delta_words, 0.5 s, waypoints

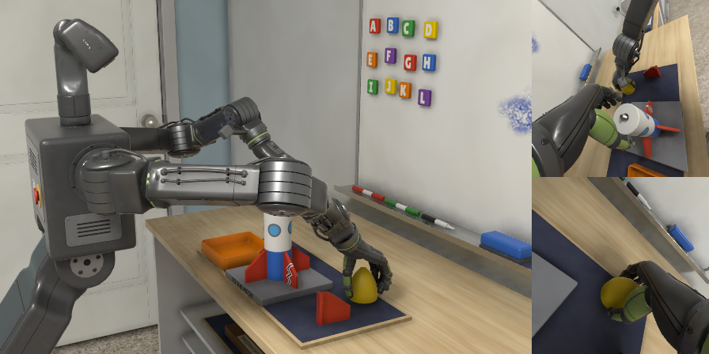R 212 608 1314, 0 100 0, 84 0 54, 58, tips 16 13 125, 21 86 125, 4 85 125, -13 78 121, -28 81 109. L 24 422 1410, 0 100 1, -88 0 48, 78, tips 15 -1 124, 21 -94 126, 4 -93 125, -13 -93 121, -28 -94 107. Base. Camera 643, 0 25 97, 100 1 0

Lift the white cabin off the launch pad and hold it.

R down 7 tipaway 0 close 15t499515498i500490500m500495499r500500500l500500500 L left 1 down 36 away 1 close 9t500493500i500504500m500504500r500501500l500502501 B500500500
